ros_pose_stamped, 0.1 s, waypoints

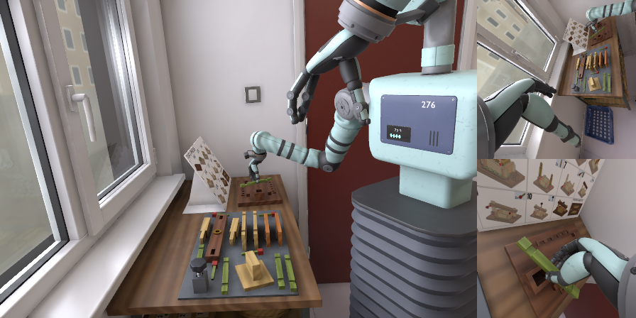R 191 -641 107, 2 23 -97, -7 -97 -23, 11, tips 11 27 105, 19 51 104, 3 51 103. L 479 139 494, 0 0 -100, -34 94 0, 81, tips 13 10 103, 18 -89 104, 3 -90 105. Base. Camera 772 461 557, -40 -88 -27, -90 43 -8
right_pose: {position: {x: 0.1915, y: -0.6415, z: 0.1068}, orientation: {x: -0.993, y: 0.037, z: -0.004, w: 0.114}}
right_gripper: {position: 0.0115}
right_thumb: {thumb_x: 0.0113, thumb_y: 0.0266, thumb_z: 0.1046}
right_index: {index_x: 0.0186, index_y: 0.0508, index_z: 0.1041}
right_middle: {middle_x: 0.0031, middle_y: 0.0506, middle_z: 0.1030}
left_pose: {position: {x: 0.4793, y: 0.1389, z: 0.4938}, orientation: {x: 0.173, y: -0.985, z: -0.001, w: 0.001}}
left_gripper: {position: 0.0806}
left_thumb: {thumb_x: 0.0127, thumb_y: 0.0103, thumb_z: 0.1033}
left_index: {index_x: 0.0178, index_y: -0.0890, index_z: 0.1043}
left_middle: {middle_x: 0.0034, middle_y: -0.0895, middle_z: 0.1052}
base: {forward: 0.0000, left: 0.0000, turn_left: 0.000}

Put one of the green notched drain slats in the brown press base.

right_pose: {position: {x: 0.1644, y: -0.6765, z: 0.0720}, orientation: {x: -0.975, y: 0.181, z: -0.019, w: 0.129}}
right_gripper: {position: 0.0000}
right_thumb: {thumb_x: 0.0116, thumb_y: 0.0388, thumb_z: 0.1012}
right_index: {index_x: 0.0186, index_y: 0.0456, index_z: 0.1023}
right_middle: {middle_x: 0.0035, middle_y: 0.0452, middle_z: 0.1005}
left_pose: {position: {x: 0.4801, y: 0.1390, z: 0.4930}, orientation: {x: 0.173, y: -0.985, z: -0.001, w: 0.001}}
